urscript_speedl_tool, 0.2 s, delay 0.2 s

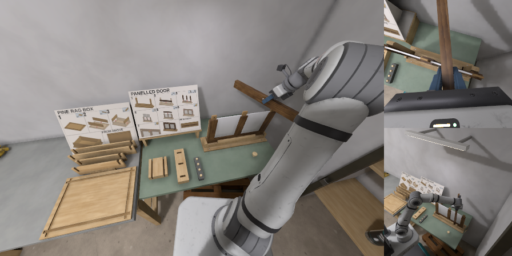R 401 404 577, -25 89 38, 84 0 55, 22. Base. Camera 766, 0 73 68, 100 0 0

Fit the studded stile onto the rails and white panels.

speedl(in_tool([0.000, -0.051, 0.013, 0.32, 0.00, -0.65]), a=5)
rq_move(254)
set_base([0.000, 0.000, 0.00])
